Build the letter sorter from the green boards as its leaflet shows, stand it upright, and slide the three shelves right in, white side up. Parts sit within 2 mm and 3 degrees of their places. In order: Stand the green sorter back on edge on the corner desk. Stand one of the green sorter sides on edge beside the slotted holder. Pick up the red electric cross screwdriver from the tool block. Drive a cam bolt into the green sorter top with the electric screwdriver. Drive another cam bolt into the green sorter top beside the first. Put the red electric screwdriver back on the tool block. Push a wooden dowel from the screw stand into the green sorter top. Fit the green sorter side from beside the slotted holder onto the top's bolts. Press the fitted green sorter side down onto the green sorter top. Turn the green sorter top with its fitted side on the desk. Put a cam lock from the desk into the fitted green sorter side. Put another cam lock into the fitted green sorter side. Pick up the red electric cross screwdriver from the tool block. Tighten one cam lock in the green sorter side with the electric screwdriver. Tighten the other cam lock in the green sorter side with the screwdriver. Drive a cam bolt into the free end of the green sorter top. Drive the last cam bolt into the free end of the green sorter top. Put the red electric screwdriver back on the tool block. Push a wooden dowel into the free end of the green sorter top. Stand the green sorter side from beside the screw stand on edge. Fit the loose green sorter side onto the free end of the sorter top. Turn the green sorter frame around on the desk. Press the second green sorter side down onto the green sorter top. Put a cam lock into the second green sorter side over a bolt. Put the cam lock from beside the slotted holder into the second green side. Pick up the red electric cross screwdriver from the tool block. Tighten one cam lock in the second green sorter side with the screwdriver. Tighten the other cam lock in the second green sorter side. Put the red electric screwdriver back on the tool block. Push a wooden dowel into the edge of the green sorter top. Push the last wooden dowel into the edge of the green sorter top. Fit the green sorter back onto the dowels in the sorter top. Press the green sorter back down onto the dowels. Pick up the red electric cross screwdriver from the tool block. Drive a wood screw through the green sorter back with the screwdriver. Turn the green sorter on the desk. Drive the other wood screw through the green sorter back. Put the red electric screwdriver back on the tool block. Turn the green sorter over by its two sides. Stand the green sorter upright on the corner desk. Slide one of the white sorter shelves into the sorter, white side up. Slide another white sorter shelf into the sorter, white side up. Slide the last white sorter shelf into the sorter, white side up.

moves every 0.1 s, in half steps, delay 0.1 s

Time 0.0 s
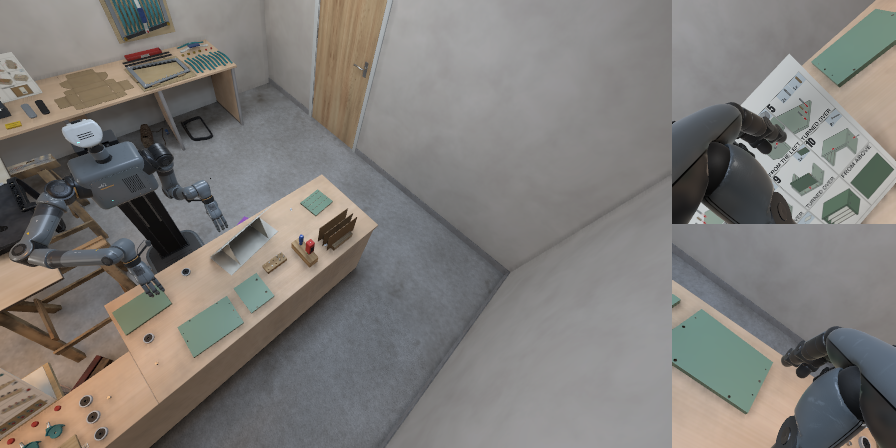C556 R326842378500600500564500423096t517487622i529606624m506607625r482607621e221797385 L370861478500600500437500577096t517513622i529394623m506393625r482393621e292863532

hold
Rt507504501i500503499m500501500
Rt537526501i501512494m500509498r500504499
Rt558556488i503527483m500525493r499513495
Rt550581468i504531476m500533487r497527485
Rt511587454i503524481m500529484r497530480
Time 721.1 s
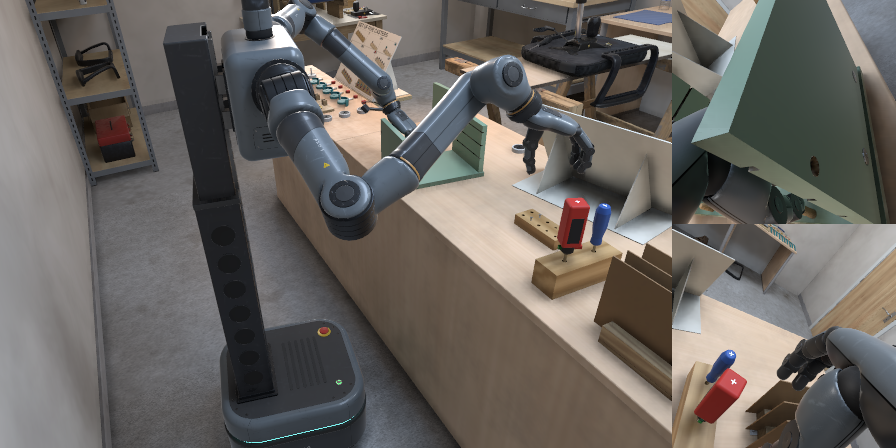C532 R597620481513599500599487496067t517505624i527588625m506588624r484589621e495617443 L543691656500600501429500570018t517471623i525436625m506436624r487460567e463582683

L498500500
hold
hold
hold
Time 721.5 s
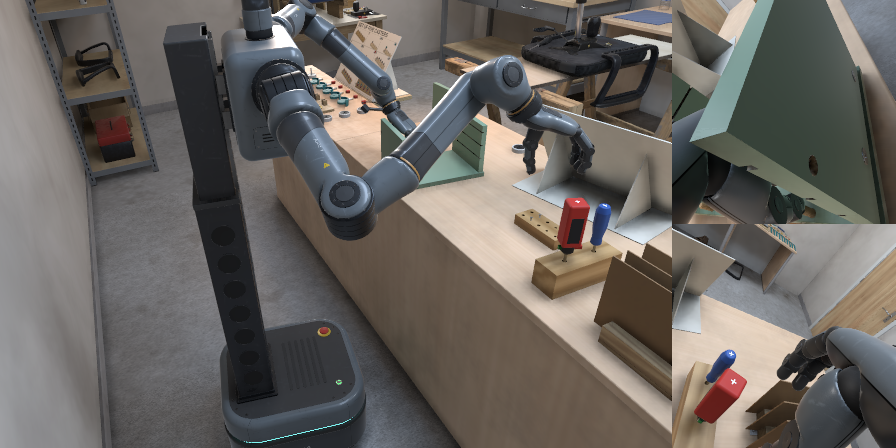C532 R597620481513599500599487496067t517505624i527588625m506588624r484589621e495617443 L543692656500600501429500570018t517471623i525436625m506436624r487460567e463583683

hold
hold
hold
L500504502
L500508500
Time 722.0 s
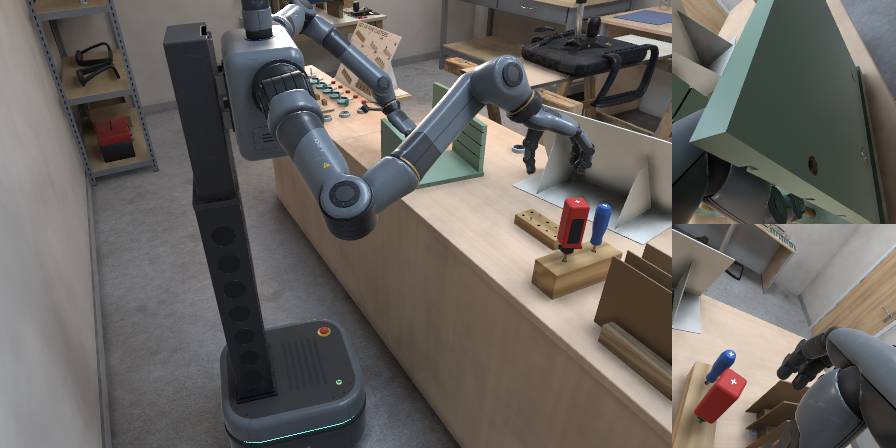C532 R597620481513599500599487496067t517505624i527588625m506588624r484589621e495617443 L543691656500600501429500570018t517471623i525436625m506436624r487460567e463583683

L500510500
L500512500
L500516500
L500518500
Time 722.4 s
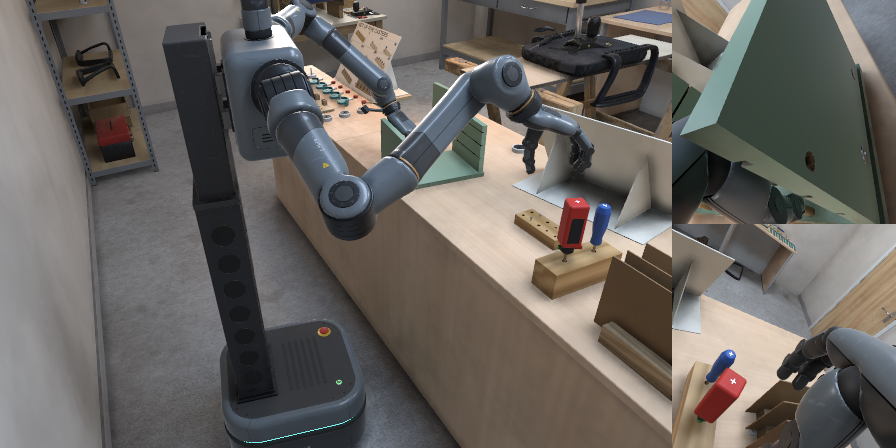C532 R596620481513599500599487496067t517505624i527588625m506588624r484589621e495617443 L543692656500600501429500570019t517471623i525436625m506436624r487460567e464584683

L500520500
L498520500t499499501
hold
hold
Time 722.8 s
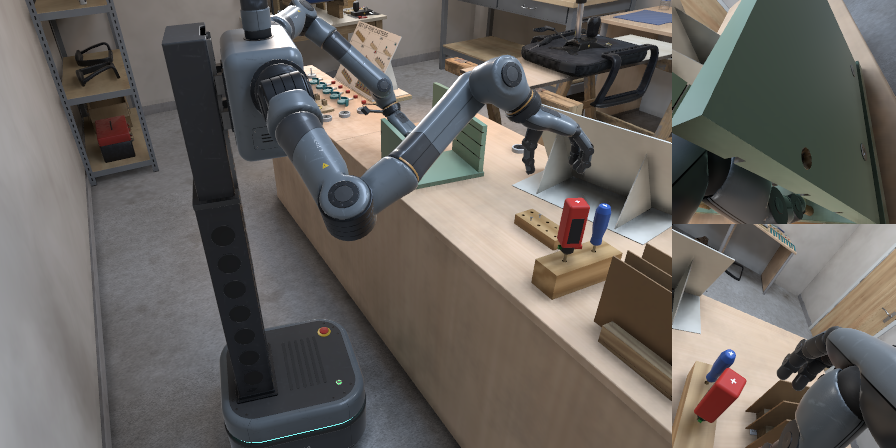C532 R596620481513599500599487496067t517505624i527588625m506588624r484589621e495617443 L543693656500600501429499570018t517471623i525436625m506436624r487460567e464584683

hold
hold
L500512498
L498508499
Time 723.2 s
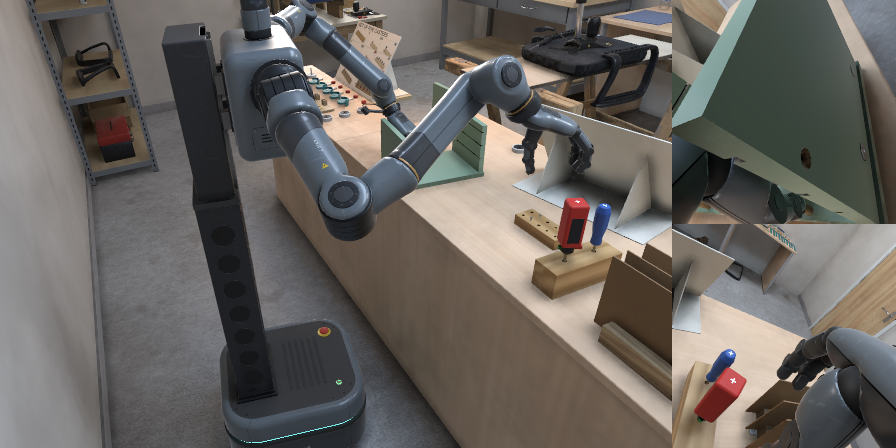C532 R596620481513599500599487496067t517505624i527588625m506588624r484589621e495617443 L543693656500600501429499570018t517470624i525436625m506436624r487460567e464584683

L498504500
L498498500
L500482500
L500460500
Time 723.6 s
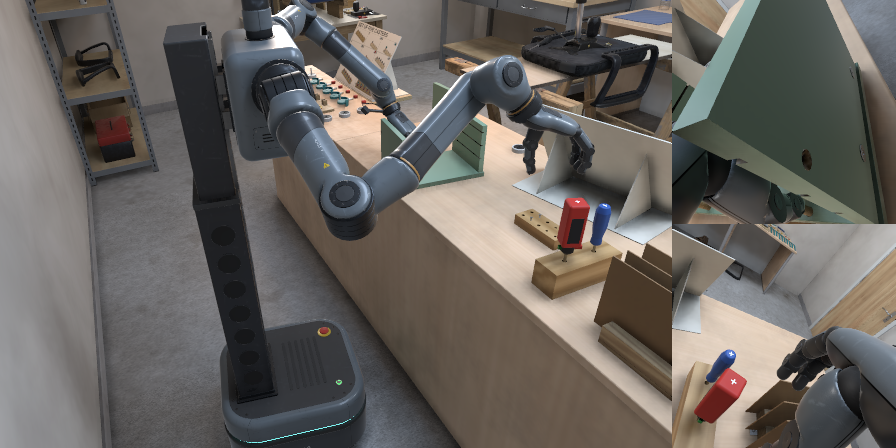C532 R597620481513599500599487495067t517505624i527588625m506588624r484589621e495617442 L543692656500600501429499570018t516470624i525436625m506436624r487460567e463583683

L500434500
L498416499
L498408499
L500406500
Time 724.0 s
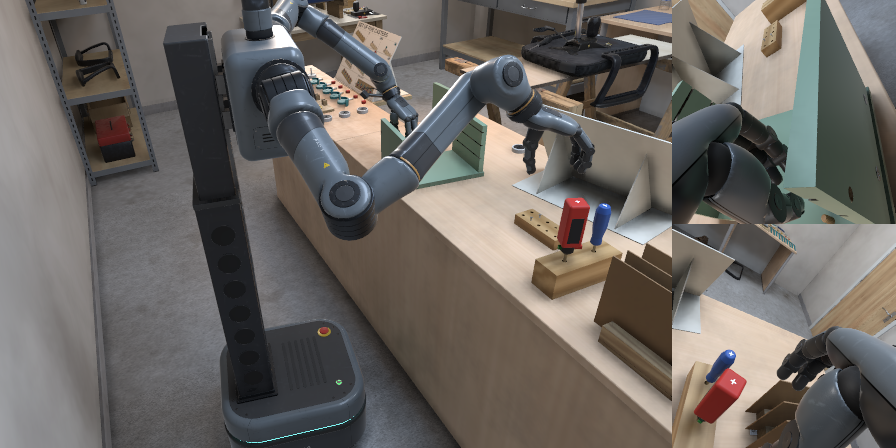C532 R597620481513599500599487495067t517505624i527588625m506588624r484589621e495617442 L542675656501600501429500570018t516470624i525436625m506436624r487460567e455575684

L502406501498502500500e468462496
L508412506499498502500
L524434523501480514500
L540458537504462524500
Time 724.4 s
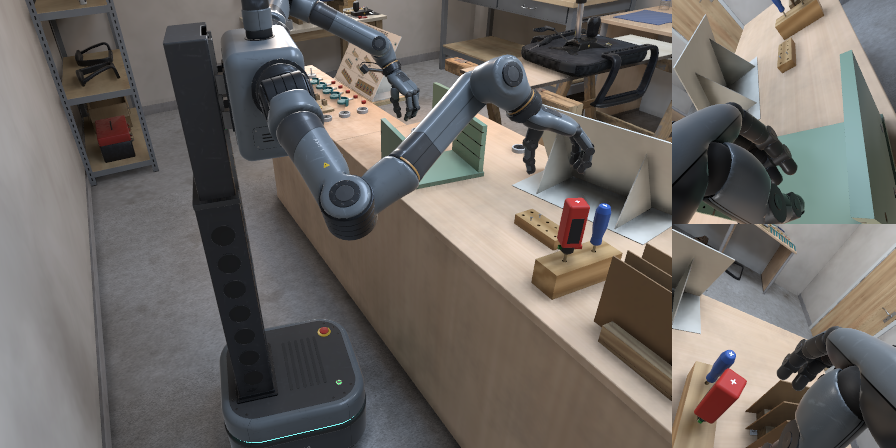C532 R597620481513599500599487496067t517505624i527588625m506588624r484589621e495617442 L544657657499600501427499568018t516470624i525436625m506436624r487460567e450569683

L555472546504452526500
L560476551508446523500
L560474551509444518500
L559470547510442514500
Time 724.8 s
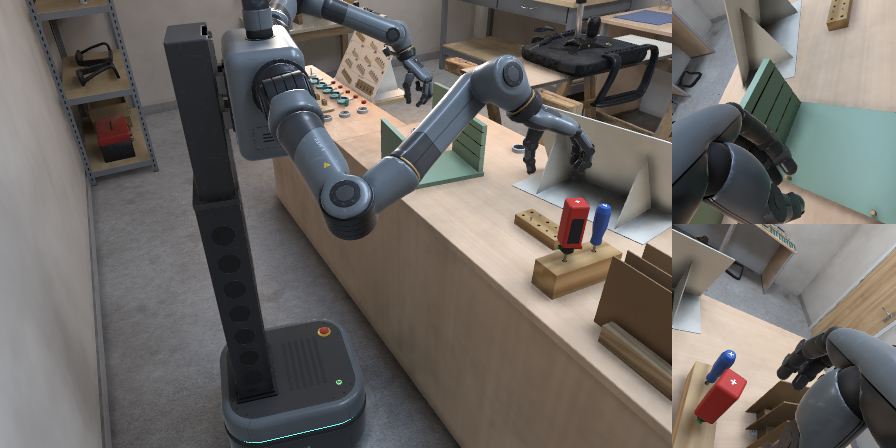C532 R597620481513599499599487496067t517505624i527588625m506588624r484589621e495617443 L555651668480598500409481537018t516470624i525436625m506436624r487460567e458568682

L559466545511440510500
L559464545511440503500e542488485
L556462544512442499500
L558456541514440497500
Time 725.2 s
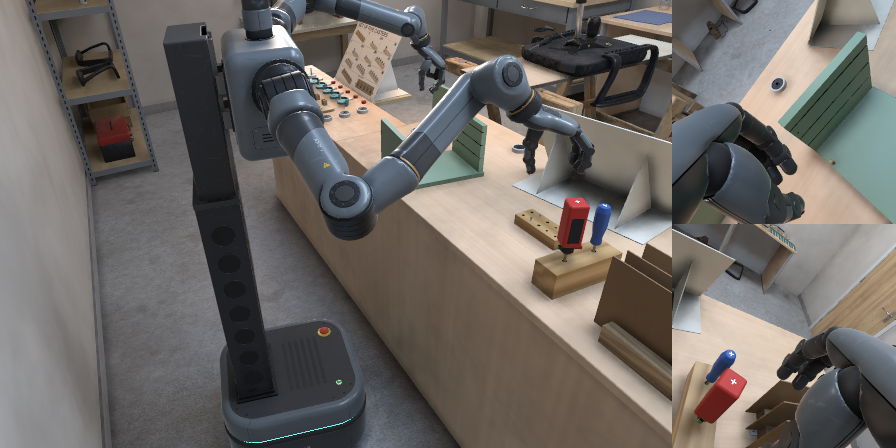C532 R597620481513599500599487496067t517505624i527588625m506588624r484589621e495617442 L567643678474597497404474492018t516470624i525436625m506436624r487460567e468567680

L555454538513440493500
L552452536512442489500
L550450537511444485500
L550448535512444483500
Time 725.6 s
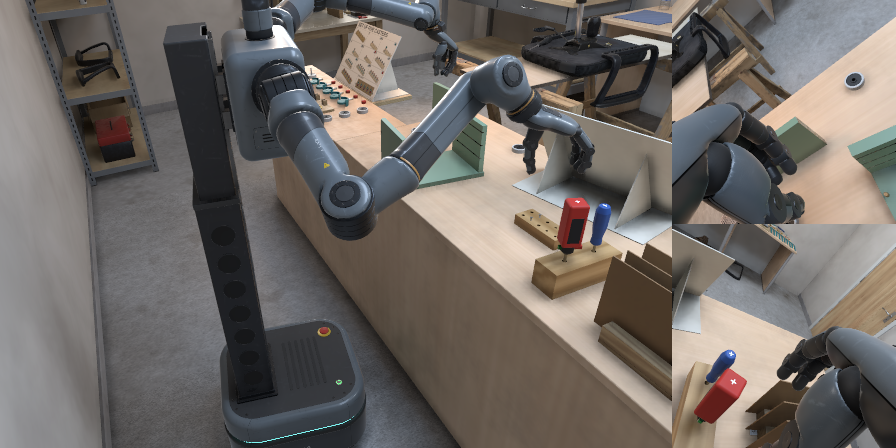C532 R597620481513599500599487496067t517505624i527588625m506588624r484589621e495617442 L581631688484598494419483444018t516470624i525436625m506436624r487460567e478566675

L545446532512448481500e532486480
L540450527512454481500
L527462518508466484500
L517476512505476488500
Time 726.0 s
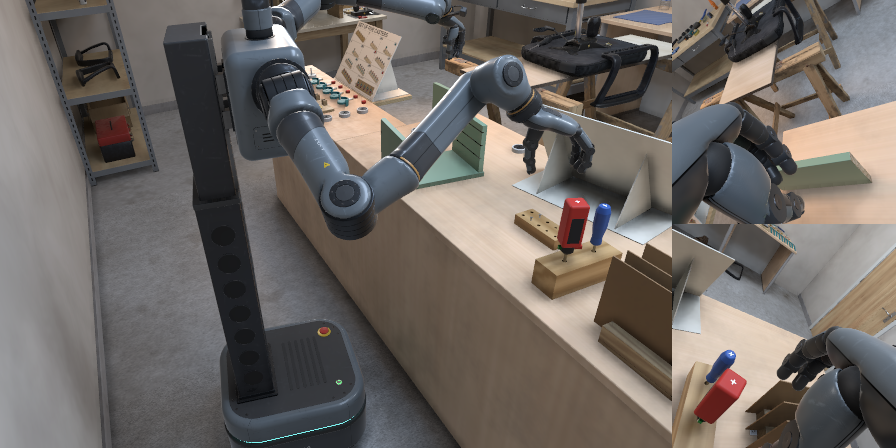C532 R597620481513599500599487496067t517505624i527588625m506588624r484589621e495617442 L590621694498600499442498419018t516470624i525436625m506436624r487460567e484564671

L508486508
hold
hold
hold
hold
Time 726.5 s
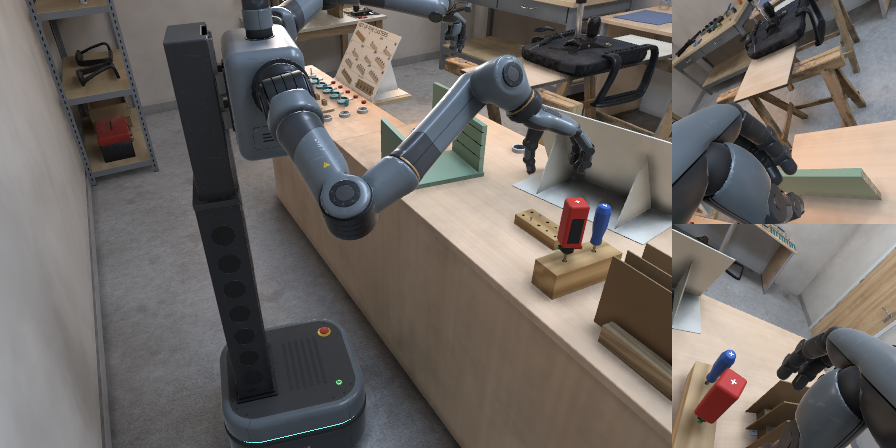C532 R597620481513599500599487496067t517505624i527588625m506588624r484589621e495617443 L591619695501600500446500416018t516470624i525436625m506436624r487460567e485563671

hold
B500500496
B500500490
B500500482
L501500498 B500500474
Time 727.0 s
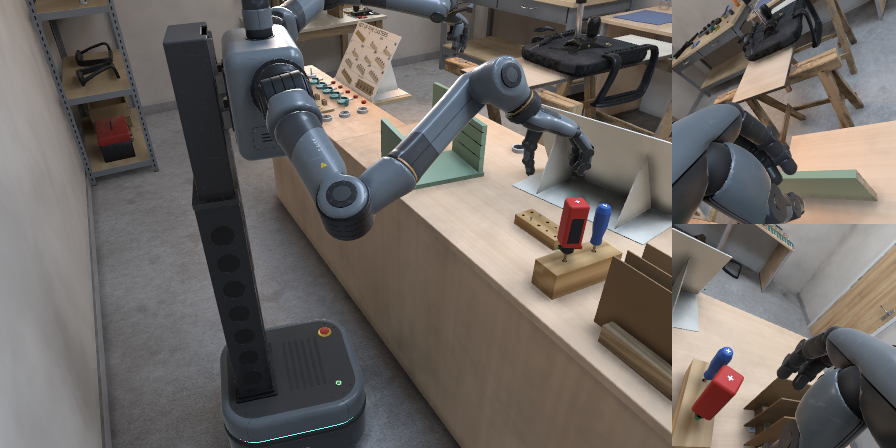C532 R595620479513599499599487494067t517505624i527588625m506588624r484589621e494617442 L593619692501600500444500417018t516470624i525436625m506436624r487460567e486563670

R499500496 L503500495 B500500467
R499500496 B500500460
B500500455
L500498498 B500500450
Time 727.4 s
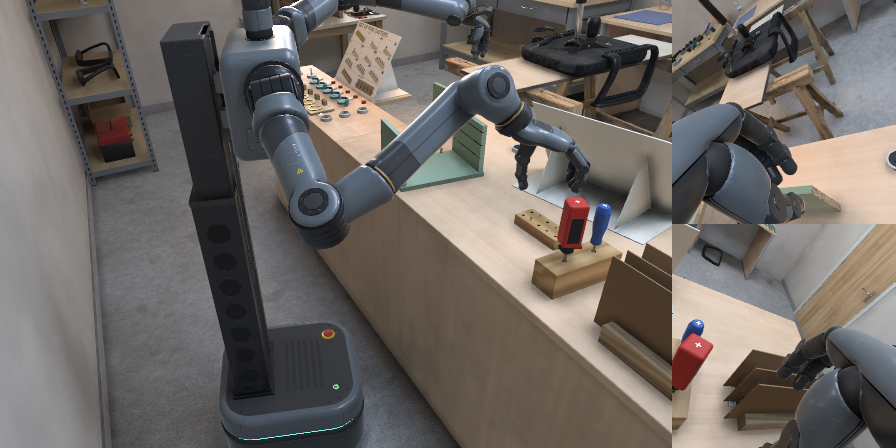C532 R587620462513599498598487483067t517505624i527588625m506588624r484589621e483617437 L607619674501600500436500423018t516470624i525436625m506436624r487460567e498564665

R498500499 B500500444
B500500439
B500500434
B500500430
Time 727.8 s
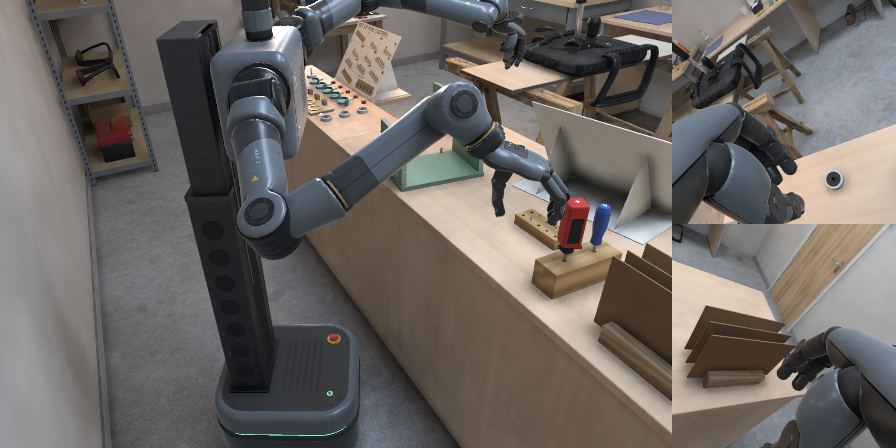C532 R568620437512599496593487467067t517505624i527588625m506588624r484589621e462617431 L626619643500600500423500436018t516470624i525436625m506436624r487460567e515564653

L500500498 B500500425
R498500499 B500500422
L500498498 B500500420
B500500418
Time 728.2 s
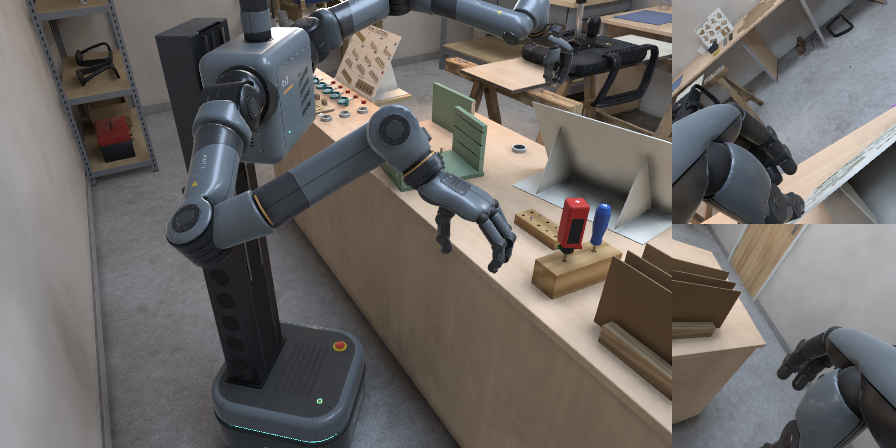C532 R533620407511599493582487444067t517505624i527588625m506588624r484589621e426617429 L642619591500600500409500458018t516470624i525436625m506436624r487460567e540564627

B500500417
B500500416
B500500417
B500500417
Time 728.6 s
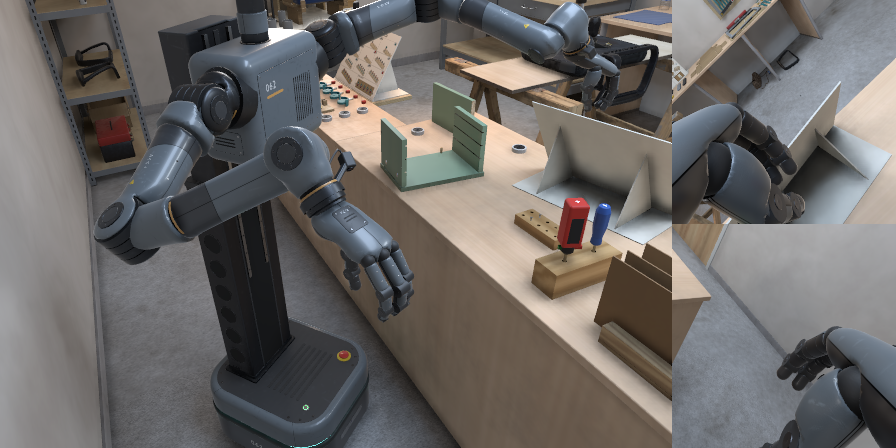C532 R499620390509599491567487427067t517505624i527588625m506588624r484589621e403617433 L645619544500600500402500479018t516470624i525436625m506436624r487460567e552564606

B500500418
B500500419
B500500422
B500500426
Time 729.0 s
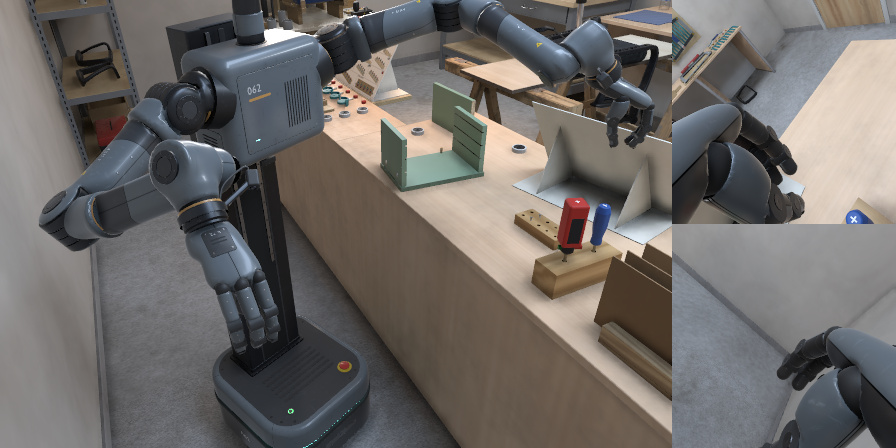C532 R451620379506599489545487411067t517505624i527588625m506588624r484589621e368617450 L635619488500600500400500506018t516470624i525436625m506436624r487460567e563564569

L500500502 B500500429
B500500434
B500500438
R502498501 L500500502 B500500443
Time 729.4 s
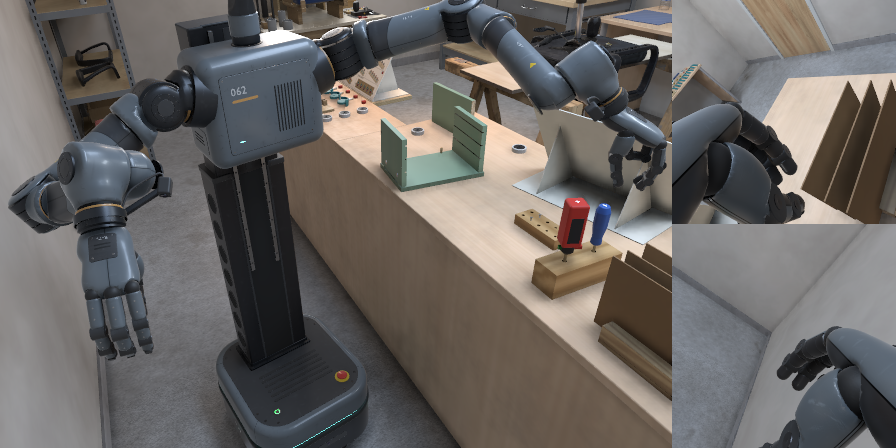C532 R419620380504599488528487405067t517505624i527588625m506588624r484589621e352617462 L619619453500600500403500524018t516470624i525436625m506436624r487460567e563564549

L500500502 B500500450
B500500456
L503500503 B500500462
R502500500 B500500468
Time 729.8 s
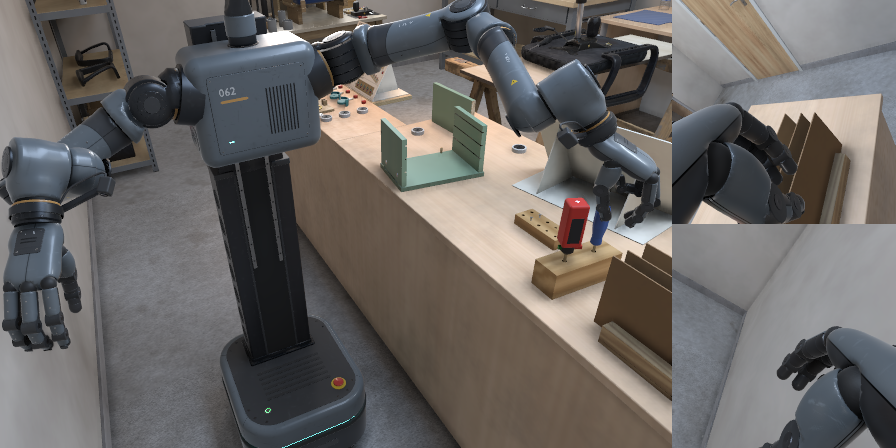C532 R393620385502599487513487402067t517505624i527588625m506588624r484589621e339617477 L602619427500600500408500539018t516470624i525436625m506436624r487460567e561564529

R502500500 B500500476
L500500502 B500500483
R504498501 L503500503 B500500489
R504498501
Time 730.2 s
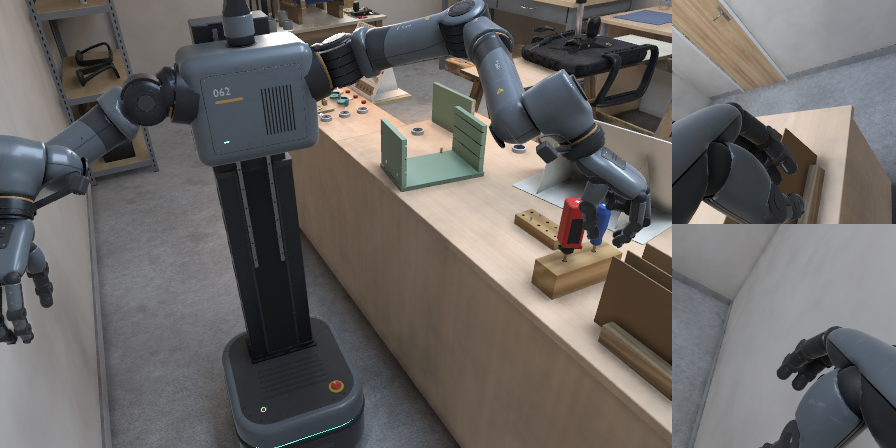C532 R382620388501599487506487401067t517505624i527588625m506588624r484589621e333617485 L593619416500600500411500545018t516470624i525436625m506436624r487460567e559564519

B496500500
R500500500 B489500501
B481500501
B474500500
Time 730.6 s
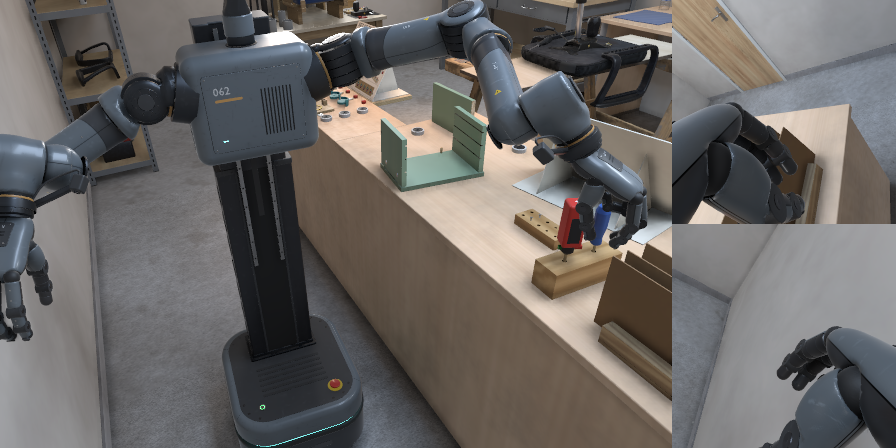C532 R381621391501599487506487401067t517505624i527588625m506588624r484589621e331617489 L592620419500600500411500545018t516470624i525436625m506436624r487460567e557564523

B467500500
B460500499
B454500499
B449500499
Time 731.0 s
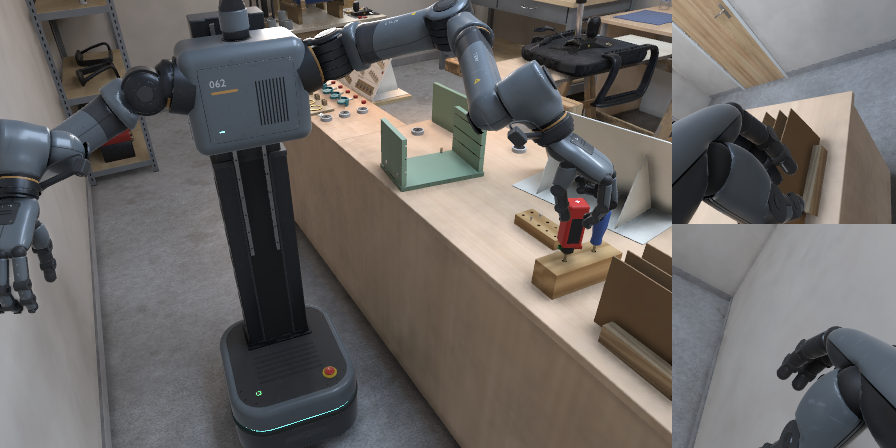C532 R375621408501599487506487401067t517505624i527588625m506588624r484589621e326617506 L586620436500600500411500545018t516470624i525436625m506436624r487460567e552564539

B444500499
B439500499
B437500499
B433500499
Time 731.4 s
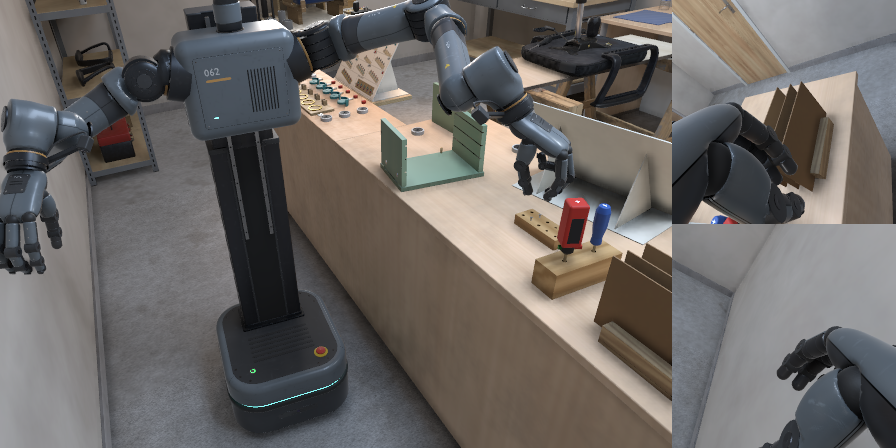C532 R366620433501599487505487401067t517505624i527588625m506588624r484589621e317617531 L578619460500600500411500546018t516470624i525436625m506436624r487460567e544564563

B431500499
B429500499
B430500500
B430500500
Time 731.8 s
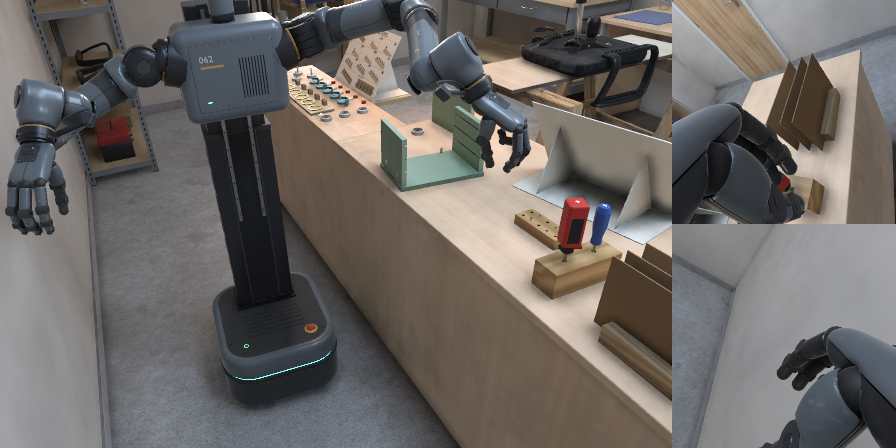C532 R357620460501599487505487401067t517505624i527588625m506588624r484589621e310617553 L569619486500600499411500546018t516470624i525436625m506436624r487460567e536564585

B431500499
B432500499
B435500499
B438500499
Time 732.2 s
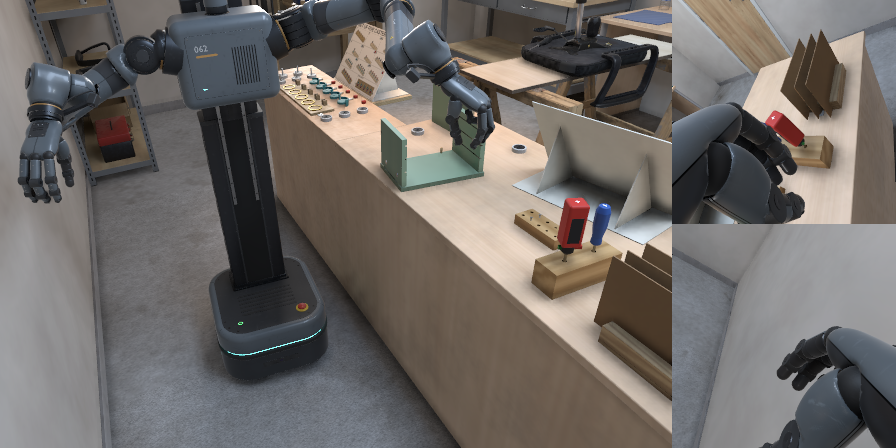C532 R348620488501599487505487401067t517505624i527588625m506588624r484589621e300617583 L559619515500600499411500546018t516470624i525436625m506436624r487460567e527564614

B443500499
B447500499
B453500500
B458500500
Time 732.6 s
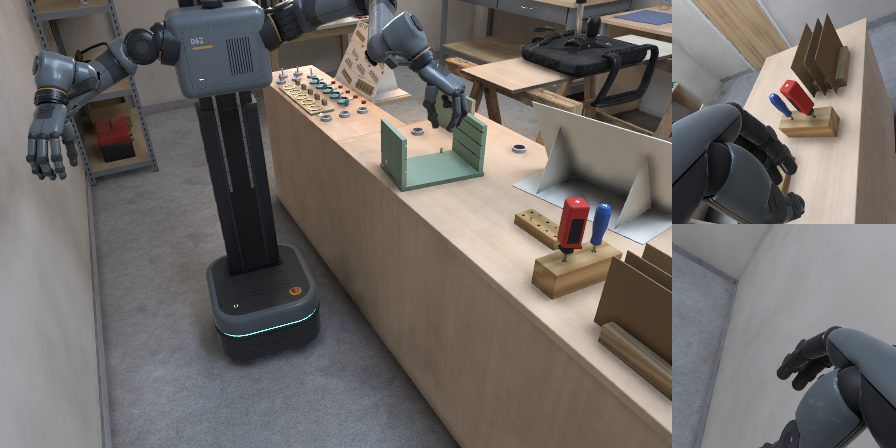C532 R339620515501599487505487401067t517505624i527588625m506588624r484589621e291617612 L551619540500600499411500546018t516470624i525436625m506436624r487460567e517564643

B465500500
B471500500
B479500500
B486500500
